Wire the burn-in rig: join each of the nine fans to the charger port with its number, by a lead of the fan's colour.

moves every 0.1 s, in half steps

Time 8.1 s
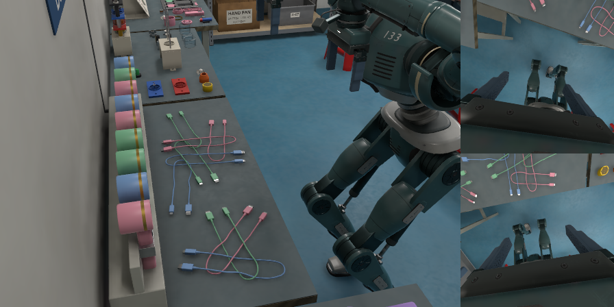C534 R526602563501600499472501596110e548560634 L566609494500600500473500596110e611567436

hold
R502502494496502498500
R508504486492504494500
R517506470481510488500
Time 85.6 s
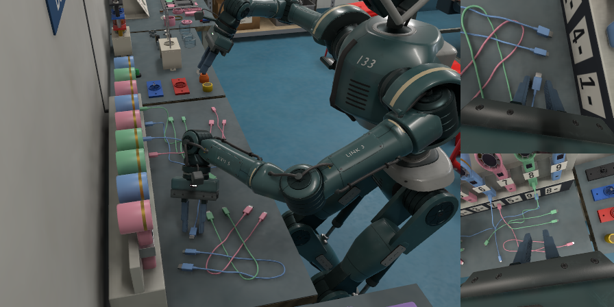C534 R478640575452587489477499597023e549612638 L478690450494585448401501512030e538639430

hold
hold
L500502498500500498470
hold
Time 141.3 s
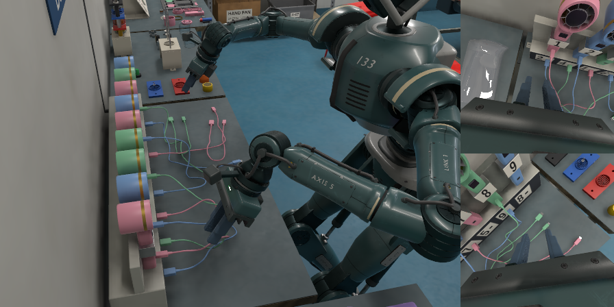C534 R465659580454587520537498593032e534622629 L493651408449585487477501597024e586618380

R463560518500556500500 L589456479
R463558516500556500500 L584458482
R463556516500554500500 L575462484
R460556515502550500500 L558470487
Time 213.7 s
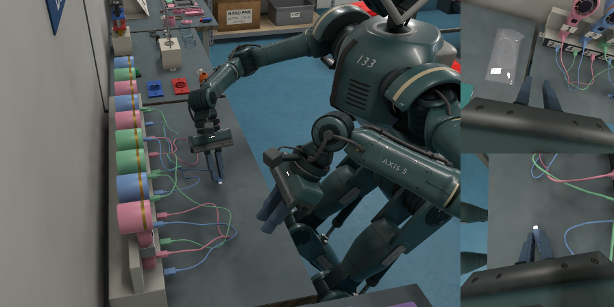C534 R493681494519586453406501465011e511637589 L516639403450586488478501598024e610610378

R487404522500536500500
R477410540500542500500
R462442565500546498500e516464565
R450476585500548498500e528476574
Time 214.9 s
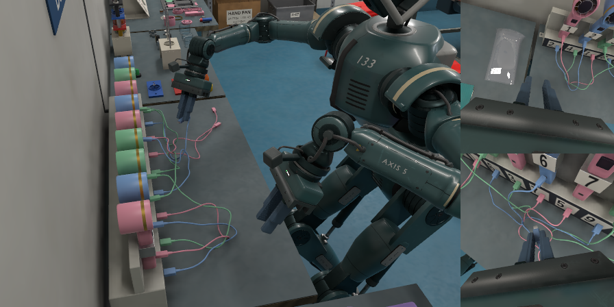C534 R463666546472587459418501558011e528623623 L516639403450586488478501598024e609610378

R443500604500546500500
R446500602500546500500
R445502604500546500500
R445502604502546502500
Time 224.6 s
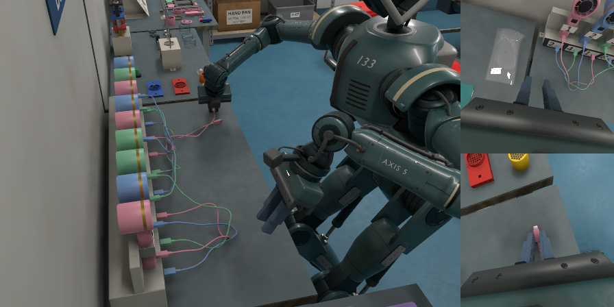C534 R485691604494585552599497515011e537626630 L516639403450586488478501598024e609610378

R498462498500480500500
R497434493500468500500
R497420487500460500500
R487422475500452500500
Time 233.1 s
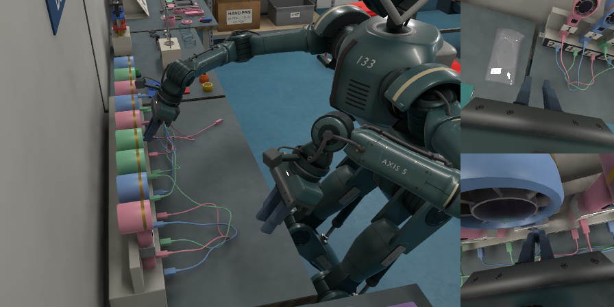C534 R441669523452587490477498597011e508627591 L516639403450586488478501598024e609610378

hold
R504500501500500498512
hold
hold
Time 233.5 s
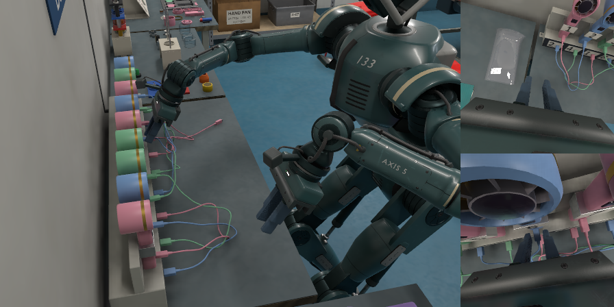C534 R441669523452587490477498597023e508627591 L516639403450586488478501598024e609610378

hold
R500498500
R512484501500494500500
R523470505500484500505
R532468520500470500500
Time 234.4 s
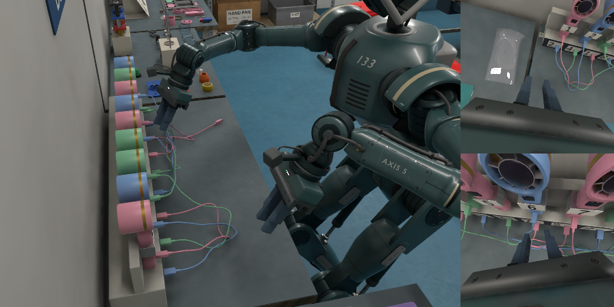C534 R450663529460587472441499581028e514623607 L516639403450586488478501598024e609610378

R530500531500440500500
R531500536500440500500
R532502538500440500500
R532502538500440500500
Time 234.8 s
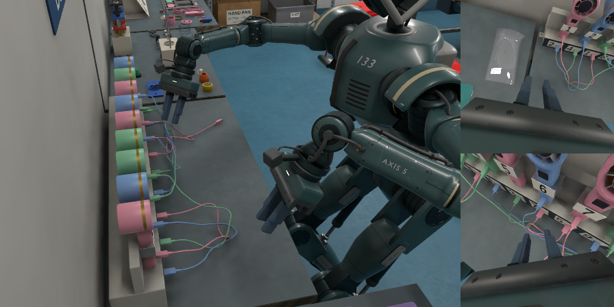C534 R457663536476587457413500549028e520623615 L516639403450586488478501598024e610610378

R532502538500440500500
R534502539500440498500
R534500539500440498500
R534500541500440500500
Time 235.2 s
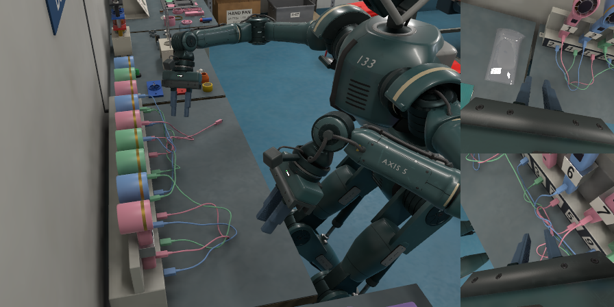C534 R464663544498587450400502508028e523623619 L516639403450586488478501598024e610610378

R534502541500440500500
R534502541502440500500
R536502541500440500500
R534500541500440500500
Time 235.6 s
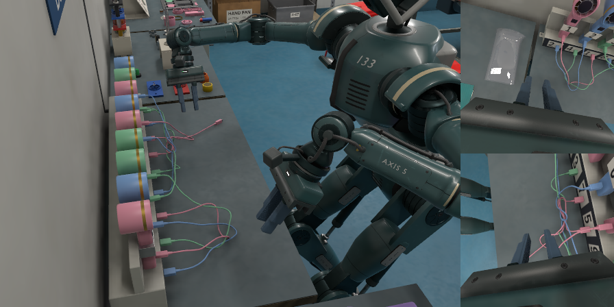C534 R471663553519586453406502466028e524623619 L516639403450586488478501598024e609610378

R534500541500440500500e491492494
R534500541500440500500e495490497
R533502543500440498500
R533502543500440498500
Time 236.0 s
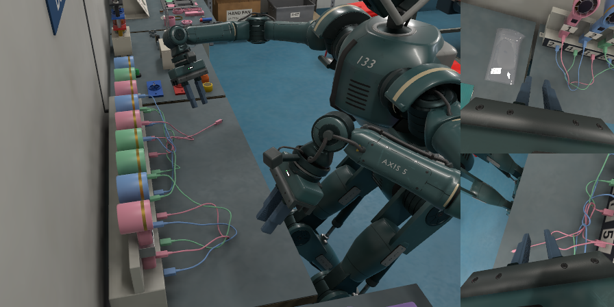C534 R478663562538586464429502430028e523622618 L516639403450586488478501598024e609610378

R531500542500440500500
R531500544500440500500e500486502
R531502542500440500500e497472503
R528504539500440500500e495462503
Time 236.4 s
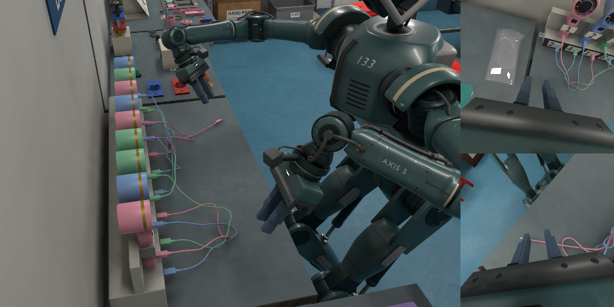C534 R485663571550585483465502406028e522619618 L516639403450586488478501598024e609610378

R524510536500440500500e499464504
R521518535500440500500e494472499
R518528531500440500500
R513540524500440500500
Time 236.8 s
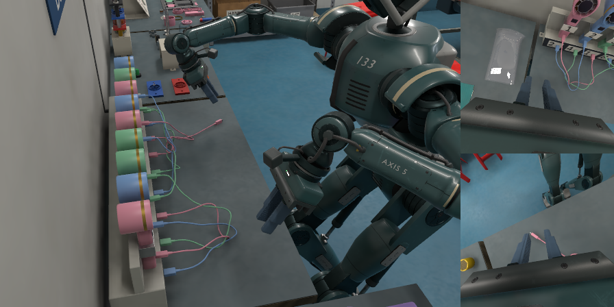C534 R489666578553585505507501400028e522614618 L516639403450586488478501598024e609610378

R510550519500440498500
R505554513500444498500
R502552509498448500500
R501542506498460500500
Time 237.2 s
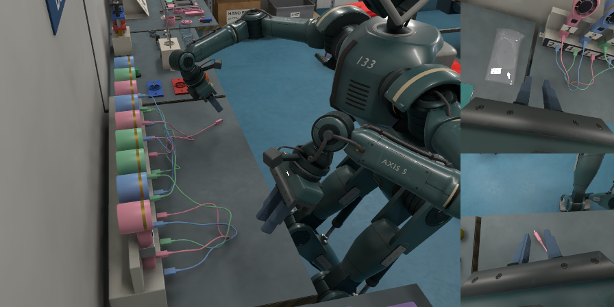C534 R491677581548584525546500411028e520618616 L516639403450586488478501598024e609610378

R501530504500472500500
R500514502500486500500
R500504500500494502500
hold
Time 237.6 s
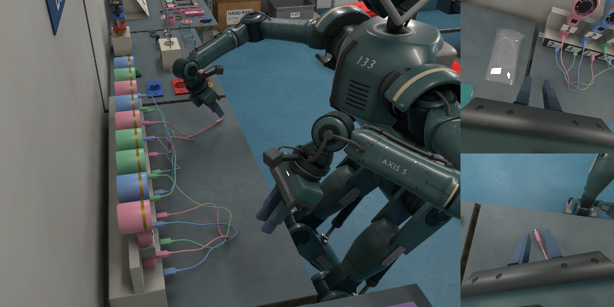C534 R491681582545584531557499418028e520619616 L516639403450586488478501598024e609610378

hold
R500512500
R500526502
R500534502
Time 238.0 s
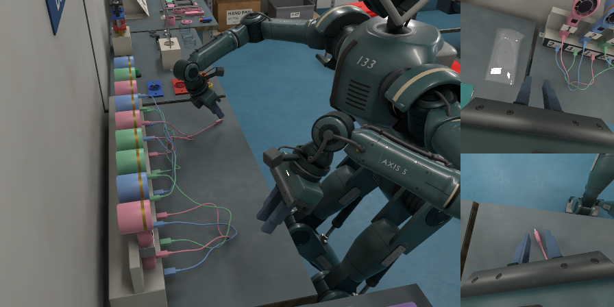C534 R491683582544584531557500418028e520620615 L516639403450586488478501598024e609610378

R500536502
R498534502
R500530502
R500518500
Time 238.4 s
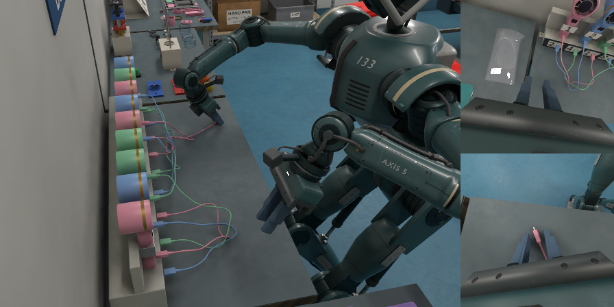C534 R491690582544584531557500418028e519622614 L516639403450586488478501598024e609610378

hold
R500506500
R500506500500500500472
hold
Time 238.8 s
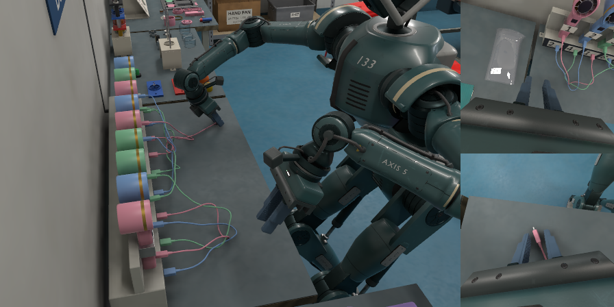C534 R491690582544584530557499418024e519623614 L516639403450586488478501598024e609610378

hold
hold
hold
hold
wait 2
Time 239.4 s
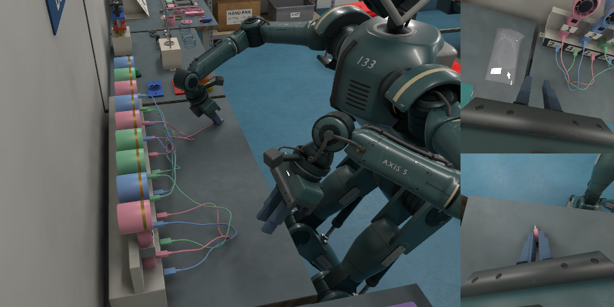C534 R490690582544584530557499418008e519623614 L516639403450586488478501598024e609610378

R501486504e501486504
R502466502504500501500
R502458490514500509500
R507470477528498521500e483474484
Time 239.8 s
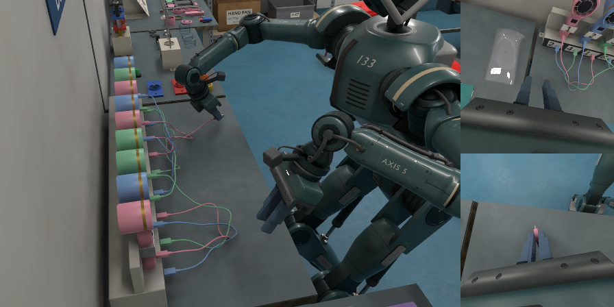C534 R491684581540584536557508418008e519620614 L516639403450586488478501598024e609610378

R510484467541498528500e467456464
R512492464546500531500e456450443
R513494462550500534500e452456423 Le498498500
R512494464550500534500e451462409
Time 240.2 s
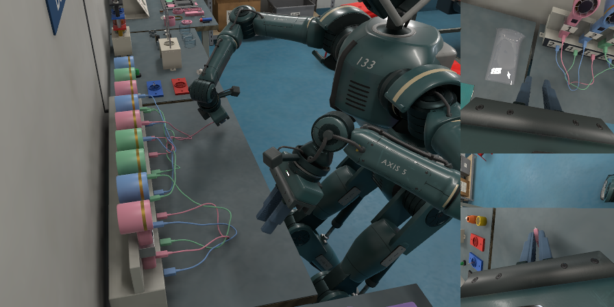C534 R493682574520574564552548429008e511611603 L516639403450586488478501598024e609610378

R512502468544500531500e459482409
R510514474535500526500
R506530485521500515500
R501538494507500506512
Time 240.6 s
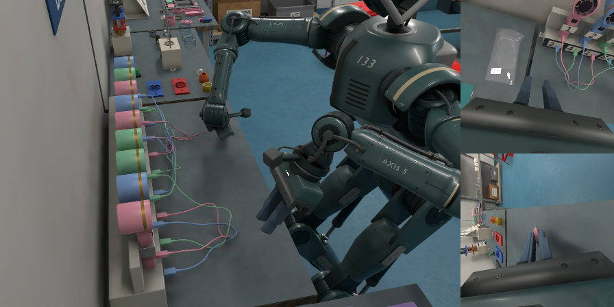C534 R495686569509560579543569442008e505611588 L516639403450586488478501598024e610610378

hold
R500504500
R502504498
R503502497
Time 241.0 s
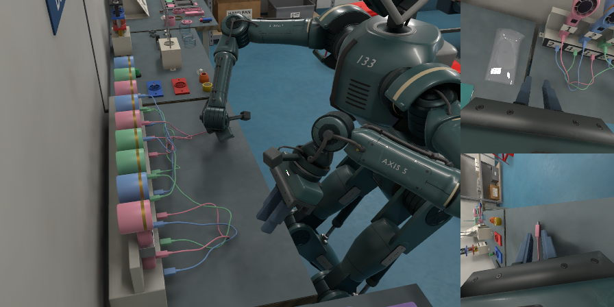C534 R494687570509560580543570443018e504612587 L516639403450586488478501598024e609610378

R501490486
R500478475497500497500e494476482
R495470476488500491500e497462493
R495474487477500484500e506462520
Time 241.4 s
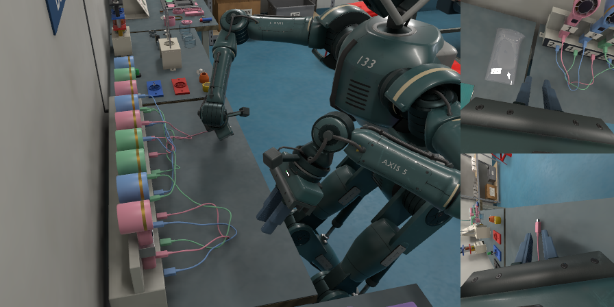C534 R494682566512564576546565439020e504608585 L516639403450586488478501598024e609610378

R494482499465500475500
R497492505460500470500
R496492507456502469500
R496494507456502469500
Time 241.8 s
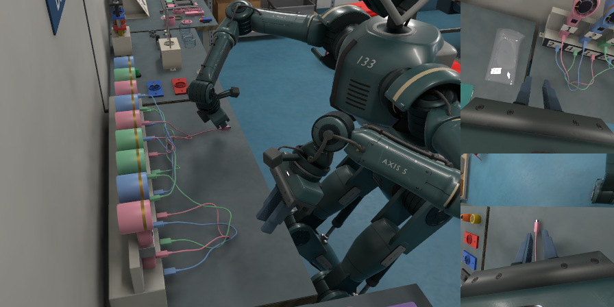C534 R493681567528579554555533423020e508605596 L516639403450586488478501598024e609610378

R496494507458500470500
R496494507463500473500
R497494505472500479500
R499496504479500485500
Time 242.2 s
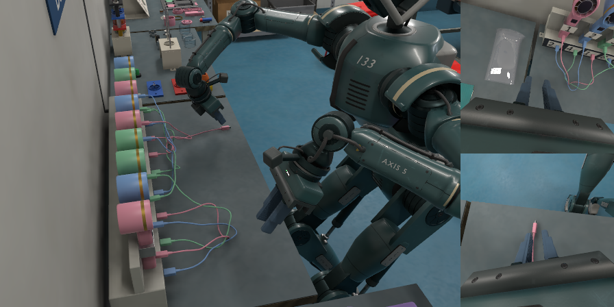C534 R493679568542584534558503419020e512607605 L516639403450586488478501598024e609610378

hold
R500500502
R500500500500500500500
hold
R500500500500502500505
R505502505500512500500
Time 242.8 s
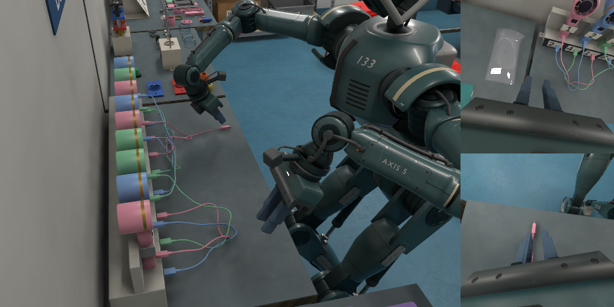C534 R493679568544584531557499418020e513607606 L516639403450586488478501598024e609610378

R510504509500522500500e509498514
R515504514500534500500e514496522
R515504514502540500500
R515504514502538500500
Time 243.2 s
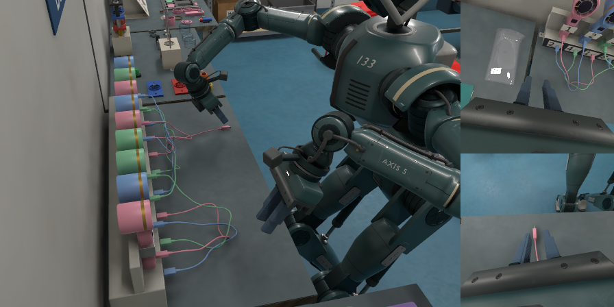C534 R495680570550584521538500408025e515607611 L516639403450586488478501598024e609610378

R512504511500528500500
R505502505500516500500
R502500502
R500500500
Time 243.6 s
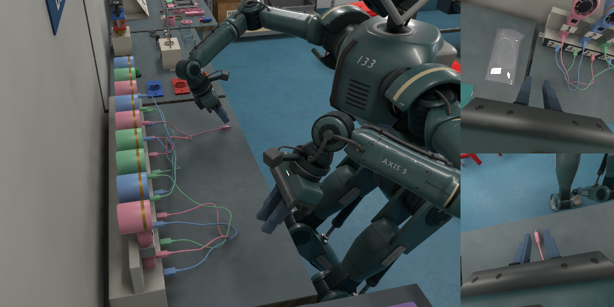C534 R497681572552584514525501403025e518608614 L516639403450586488478501598024e609610378

hold
R498502502
R495514503500496500500
R490526506500494500500
R493534505500494500500
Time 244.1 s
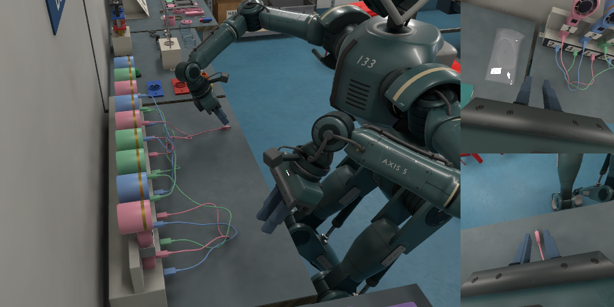C534 R496683572552584516528501404025e517609613 L516639403450586488478501598024e609610378

R497536503
R500534502
R500530500
R498518500
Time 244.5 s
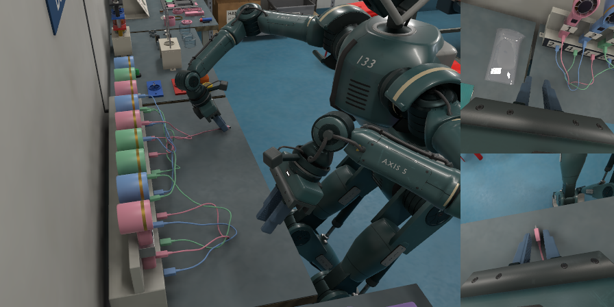C534 R496690573552584516529501404025e516612612 L516639403450586488478501598024e609610378

hold
R500506500500500500475
hold
R500506502500500502500
